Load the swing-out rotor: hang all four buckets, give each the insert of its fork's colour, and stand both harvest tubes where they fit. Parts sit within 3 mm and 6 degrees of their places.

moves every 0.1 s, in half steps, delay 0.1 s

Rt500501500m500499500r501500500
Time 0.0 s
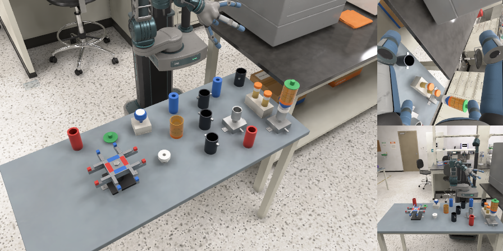C547 R546680566578558522548466419160t500407658i593500658m500593658r407500658e454645596

Rt500513501m500496500r504500500
Rt500534506m500475507r525500507
Rt500536504m500475506r525500506
Rt500532500m500476505r526500505
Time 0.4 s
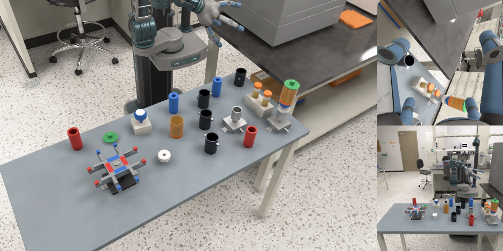C547 R546680566578558522548466419131t500430662i593500658m500580661r420500661e454645596

Rt500521495m500485501r526500502
Rt500513495m500489500r526500500
Rt500506497m500491499r526500498
Rm500492498r525500496
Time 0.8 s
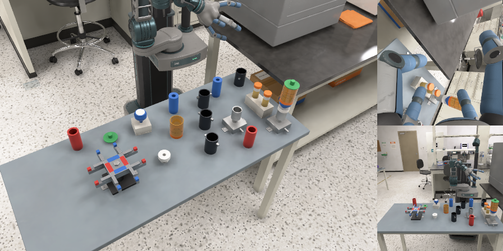C547 R546680566578558522548466419083t500458658i593500658m500560664r451500664e454645596

Rm500492498r525500494
Rm500492498r524500492
Rm500492497r523500490
Rm500492497r522500489
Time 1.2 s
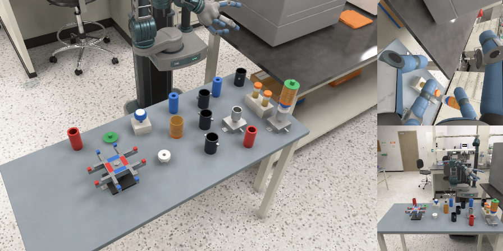C547 R546680566578558522548466419072t500459657i593500658m500550661r481500657e454645596

Rm500493497r521500487
Rm500495498r520500486 B499500501
Rr518500484 B492500505
Rr517500483 B480500514
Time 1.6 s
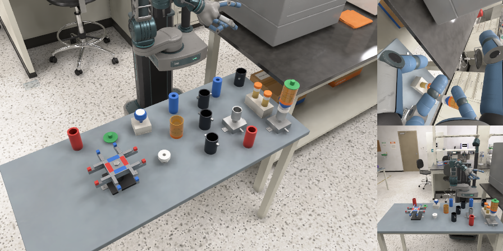C547 R546680567578558522548466419064t500459657i593500658m500542658r507500642e454645597

Rr513500484 B467499524
Rr509500486 B456499532
Rr505500489 B447498536
R499498502r503500491 B441498539
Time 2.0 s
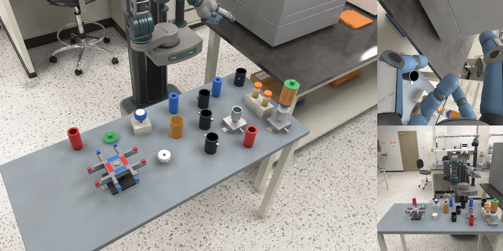C547 R544680586576558528554466423063t500459657i593500658m500541658r522500624e451645607

Rr502500491 B439498541
Rr501500492 B440498540
R500502500r500500492 B444498539
Rr500500492 B450498534
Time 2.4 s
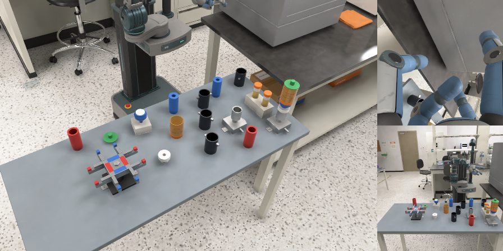C547 R536680618572558537564466431063t500459657i593500658m500541658r525500613e441645626

R501500498r500500492 B459499527
Rr500500492 B470499518
Rr499500492 B484500510
R502502496r499500494 B495500500
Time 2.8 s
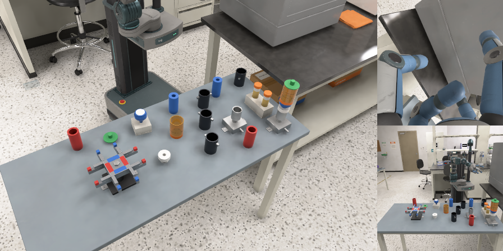C547 R529680637569558543569466436063t500459657i593500658m500541658r524500603e433645639

B500500487
B501500471
B501500455
R499500497 B500500443
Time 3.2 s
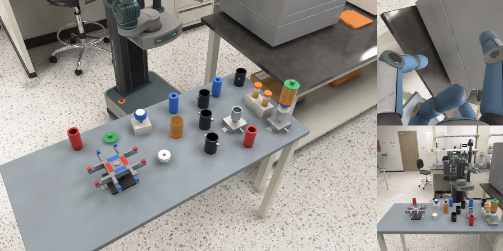C547 R526680632571558539565466432063t500459657i593500658m500541658r524500599e431645640

B500500435
B500500431
B500500431
B500500436
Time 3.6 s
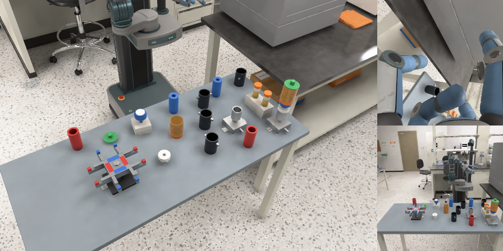C547 R512680615578558524550466421063t500459657i593500658m500541658r524500598e421645642

B500500444
B500500454
B500500468
B500500484
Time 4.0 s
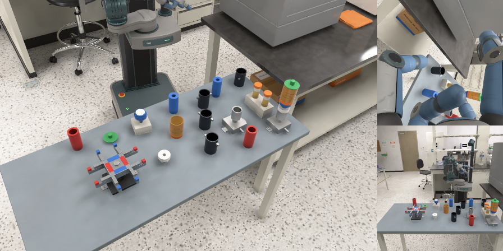C547 R498680604581558511537466413063t500459657i593500658m500541658r524500598e412645646

R504500502 B503500494
B511500490
B522499479
R498502495 B533499466
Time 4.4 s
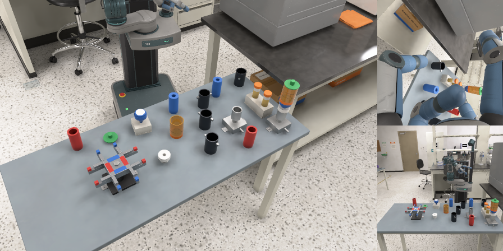C547 R497680599581558508533466412063t500459657i593500658m500541658r524500598e411645646

R497500497 B543498458
B551497451
B557497444
B562496441
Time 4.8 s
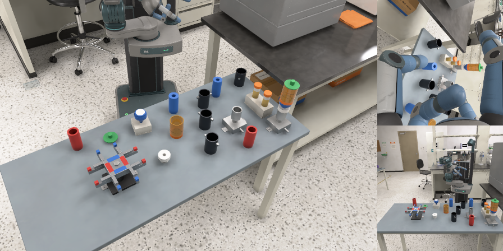C547 R488680573581558496521466408063t500459657i593500658m500541658r524500598e410645632

B564496438
B565496438
B564496439
B561496441
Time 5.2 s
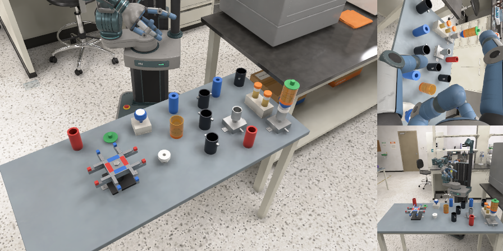C547 R472680538579558481503466406063t500459657i593500658m500541658r524500598e407645611

B555497447
B548498455
B540498462
B531499469
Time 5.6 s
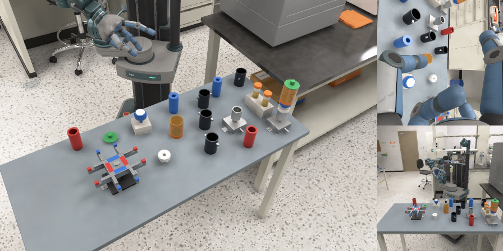C547 R453680512575558469488466407063t500459657i593500658m500541658r524500598e400645594

B520499481
B509499492
R503500503
hold
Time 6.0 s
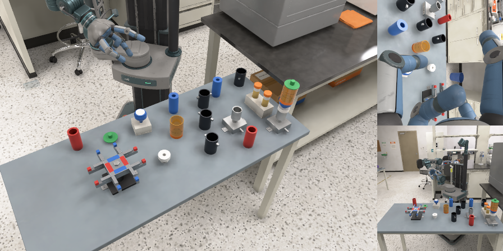C547 R446680504574558465483466407063t500459657i593500658m500541658r524500598e397645587

hold
hold
R519508497 B500500500
R540518493500502500500
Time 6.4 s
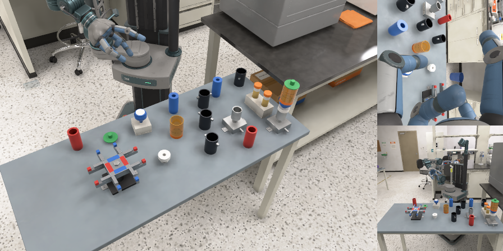C547 R447680504573558465483466408063t500459657i593500658m500541658r524500598e397645588

R558528490503508499500
R568532492505514498500
R581538493508520497500
R592544493509524495500
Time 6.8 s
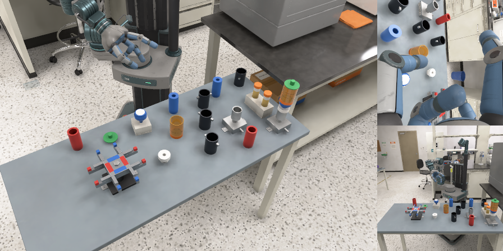C547 R460686502572558462477469408063t500459657i593500658m500541658r524500598e399645590

R596548494510528496500
R596550499510532496500
R596550503511534494500
R595550507511536494500e515500463
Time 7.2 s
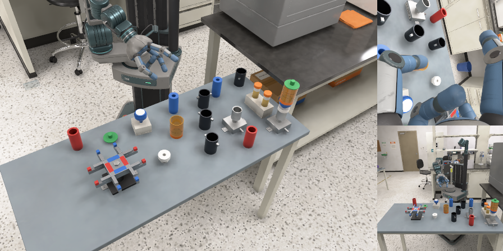C547 R480697501565559453458477412063t500459657i593500658m500541658r524500598e400645591

R592550513511536494500e532500450
R593550521511536494500e544500436
R589554531511536494500e559502427
R585554540511536494500e578504428
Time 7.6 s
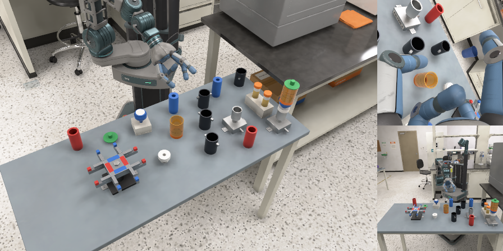C547 R498708504554562443436487424063t500459657i593500658m500541658r524500598e405644580

R579552555511534494500e592506441
R571552564511532494500e603508456
R562552569509528495500e607510471
R557550567508524497500e606512484
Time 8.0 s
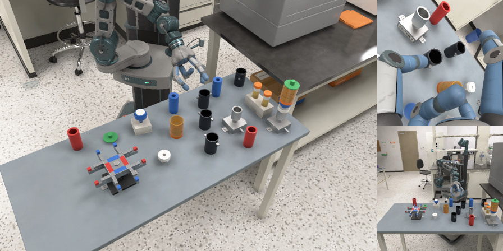C547 R514719515543565437420496441063t500459657i593500658m500541658r524500598e423646568

R549544559505518498500e596512494
R538538548505514498500e580510501
R527532535503508499500e560506501
R518528525502504501500e545504501
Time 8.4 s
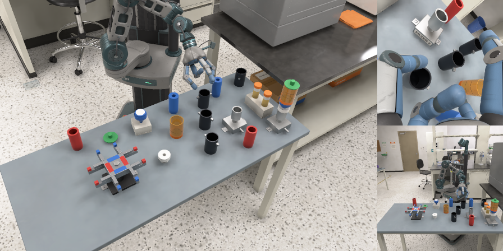C547 R523728527536567435413500451063t500459657i593500658m500541658r524500598e442648566

R512516514
R503506503500500500500
hold
hold
